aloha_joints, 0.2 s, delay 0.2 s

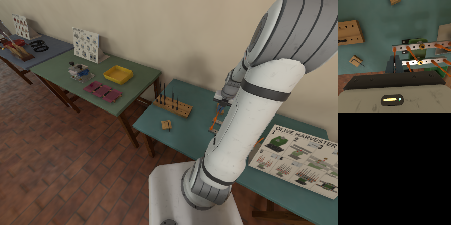R joints 30 16 124 0 40 7, 419 -210 246, 1 -1 -100, -60 -80 0, 4. Torso joints 542. Base. Camera -1 141 807, 61 -7 -79, -12 -99 0
[0.528, 0.275, 2.162, -0.006, 0.695, 0.116, 0.03, 0.542, 0.000, 0.000, 0.000]

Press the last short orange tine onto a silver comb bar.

[0.528, 0.272, 2.160, -0.006, 0.700, 0.115, 0.16, 0.543, 0.000, 0.000, 0.000]
